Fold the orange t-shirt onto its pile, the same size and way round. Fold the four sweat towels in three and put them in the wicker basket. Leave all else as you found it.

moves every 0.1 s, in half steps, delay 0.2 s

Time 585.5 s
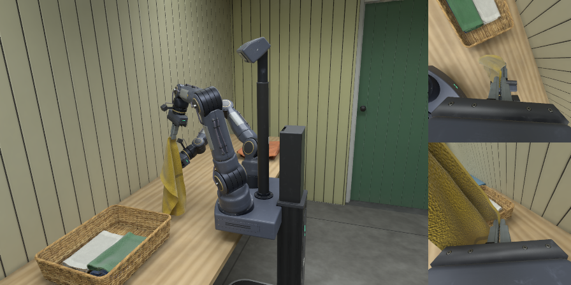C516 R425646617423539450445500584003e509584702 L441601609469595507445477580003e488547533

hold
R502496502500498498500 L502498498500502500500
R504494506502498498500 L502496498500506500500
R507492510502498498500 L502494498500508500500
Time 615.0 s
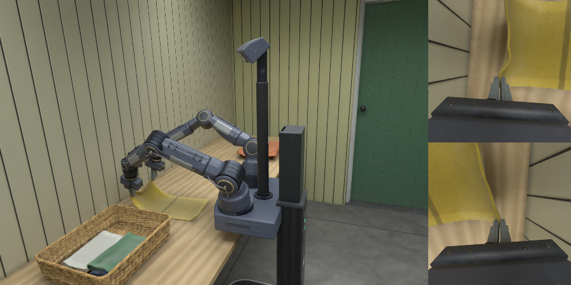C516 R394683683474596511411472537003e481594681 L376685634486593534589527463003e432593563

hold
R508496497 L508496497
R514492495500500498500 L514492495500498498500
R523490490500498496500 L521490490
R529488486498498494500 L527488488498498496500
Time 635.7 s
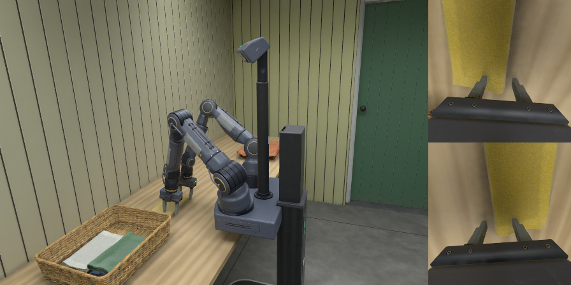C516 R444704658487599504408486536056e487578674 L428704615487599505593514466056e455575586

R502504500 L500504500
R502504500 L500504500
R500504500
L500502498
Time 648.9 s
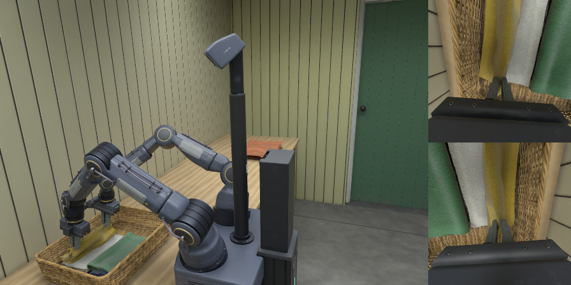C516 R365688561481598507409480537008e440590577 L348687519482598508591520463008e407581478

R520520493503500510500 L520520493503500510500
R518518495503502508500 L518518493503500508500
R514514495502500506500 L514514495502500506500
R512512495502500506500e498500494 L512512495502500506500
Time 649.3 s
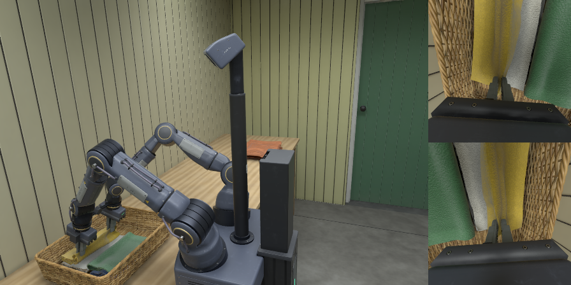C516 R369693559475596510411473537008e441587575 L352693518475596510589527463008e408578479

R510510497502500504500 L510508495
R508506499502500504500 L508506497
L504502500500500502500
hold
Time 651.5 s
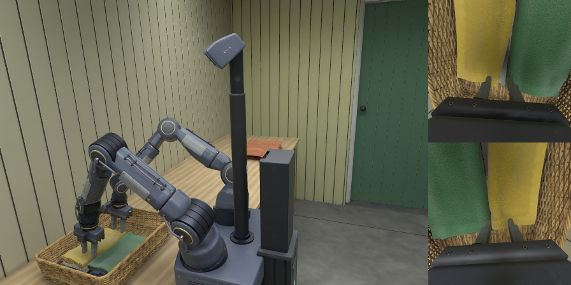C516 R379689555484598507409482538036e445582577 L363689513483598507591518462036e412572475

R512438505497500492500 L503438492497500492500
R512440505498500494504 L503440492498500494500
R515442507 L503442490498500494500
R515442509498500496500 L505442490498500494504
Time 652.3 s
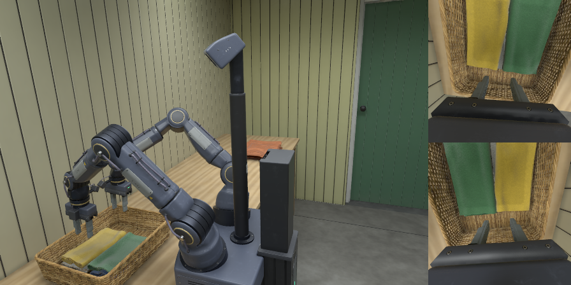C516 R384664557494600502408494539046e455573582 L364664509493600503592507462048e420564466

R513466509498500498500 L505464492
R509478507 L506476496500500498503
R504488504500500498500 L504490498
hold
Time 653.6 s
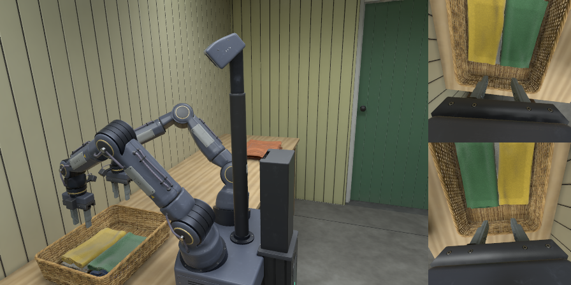C516 R387653560497600501408497539049e459569583 L365654507496600502592504461051e423561463

R562468499 L550468468500500502500
R574464499500500502516 L559464464500500502506
R580462500 L563460459
R582460500502500502506 L565458459500498500506
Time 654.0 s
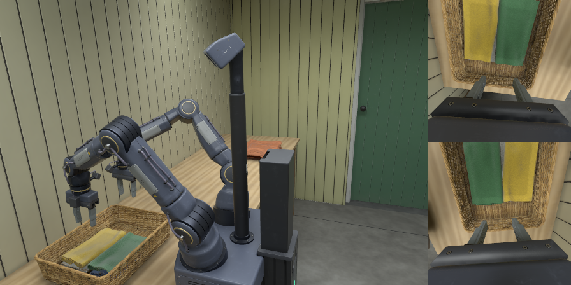C516 R396649560496600501408496539063e466564584 L372649502496600502592505461065e429557458

R580460500 L563460459500498502500
R580460498500500502506 L563460459500500502506
R578460500 L563460459
R574462501500500500503 L561462461500500500500
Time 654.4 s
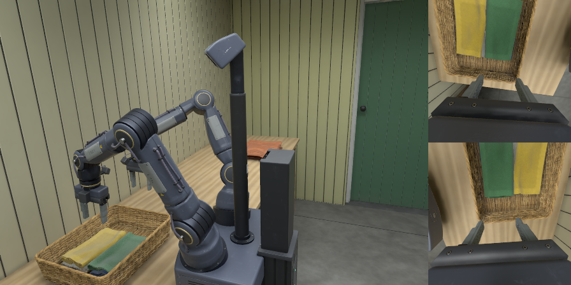C516 R412641560494600502408494539077e482556585 L385641493494600502592506462077e442551448

R562470501 L550470468
R544478499 L534478477500500500500
R522490500 L517490489
R508496499500500500500 L506496498500500500503
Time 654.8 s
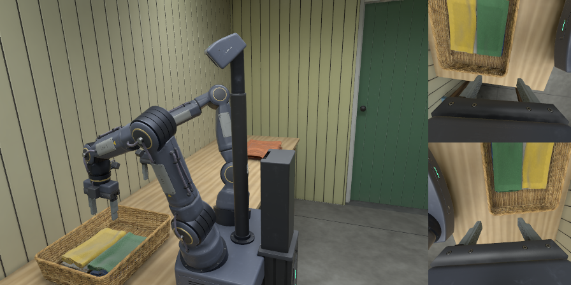C516 R426634559493600502408493539080e498551585 L396634486494600502592507462078e456549439

hold
hold
hold
hold
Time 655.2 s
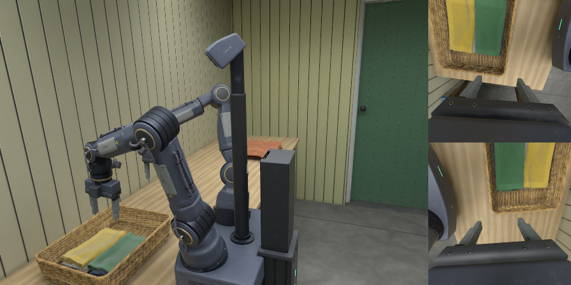C516 R428633559493600502408493538080e501550585 L397633486494600503592507462081e458549437

hold
hold
hold
R502500500
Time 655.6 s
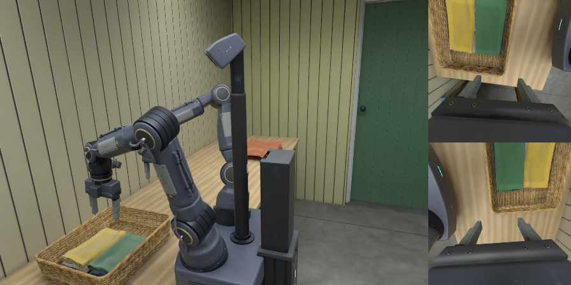C516 R428633559493600502408493538080e501550585 L397633486494600503592507462081e458549437

hold
hold
hold
hold
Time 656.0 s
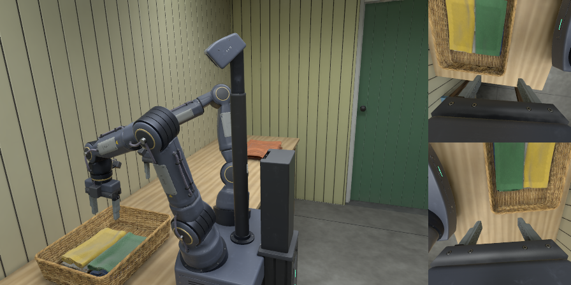C516 R428633559493600502408493538080e501550585 L397633486494600503592507462081e458549437

done
